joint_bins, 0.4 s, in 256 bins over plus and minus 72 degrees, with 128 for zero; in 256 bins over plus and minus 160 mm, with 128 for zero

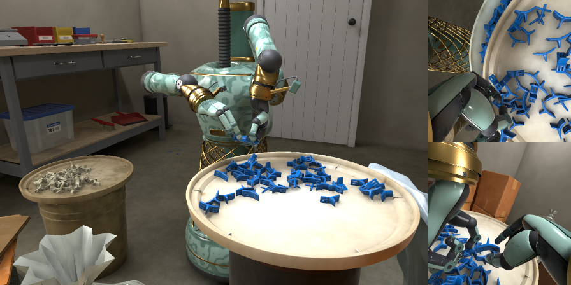R joints 101 -6 88 61 90 29 -136, 458 209 709, -4 58 -81, 77 54 34, 12, tips 12 22 105, 13 56 105, 5 36 62. L joints 153 -9 -26 98 -143 62 -34, 424 234 681, 71 -10 -70, 70 19 69, 1, tips 14 -28 91, 16 -45 91, 5 -38 53. Torso joints 322. Camera 1131 481 930, -85 -42 -31, -43 90 -2

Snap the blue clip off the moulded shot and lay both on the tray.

128 128 128 127 128 128 128 36 128 128 128 128 128 128 128 128 128 128 128 128 128 128 128 128 0 128 128 128 128 128 128 128 128 128 128
